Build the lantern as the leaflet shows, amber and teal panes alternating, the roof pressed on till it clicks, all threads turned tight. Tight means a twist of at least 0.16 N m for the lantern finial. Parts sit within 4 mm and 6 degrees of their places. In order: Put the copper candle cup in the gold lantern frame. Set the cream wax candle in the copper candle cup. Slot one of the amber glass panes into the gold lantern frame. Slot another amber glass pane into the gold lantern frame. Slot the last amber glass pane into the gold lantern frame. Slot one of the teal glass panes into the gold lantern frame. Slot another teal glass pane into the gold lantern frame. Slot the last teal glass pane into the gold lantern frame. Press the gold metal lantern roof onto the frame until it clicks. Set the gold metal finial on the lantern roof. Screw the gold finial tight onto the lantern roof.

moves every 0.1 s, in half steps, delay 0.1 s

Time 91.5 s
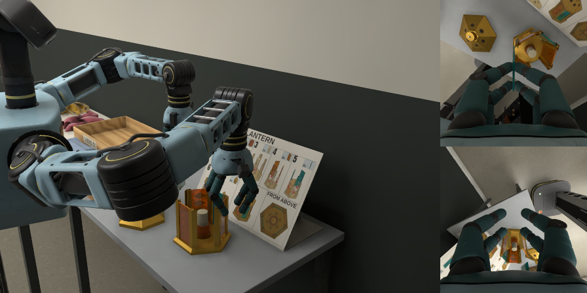C520 R509609448500600500403500475022t518481631i519520631m481519631r481481631e473563381 L475609525499600500595501468000t518507630i519493630m481493630r481507631e418558575

hold
L498504501
L498502501
hold
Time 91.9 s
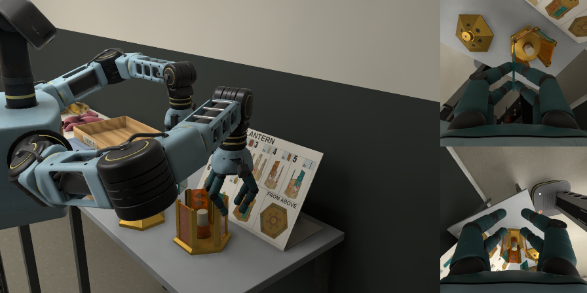C520 R508609448500600500403500475022t518481631i519520631m481519631r481481631e473563381 L476610523500600500594500466000t518507630i519493630m481493630r481507631e419558574

hold
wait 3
L495500504
hold
hold
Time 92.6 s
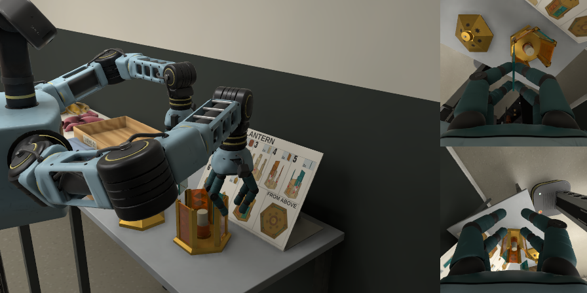C520 R509609448500600500403500475022t518481631i519520631m481519631r481481631e473563381 L476610523500600500594500466000t518507630i519493630m481493630r481507631e419558574

L496498501
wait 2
L498502501
L496506501498498501500
L496510501
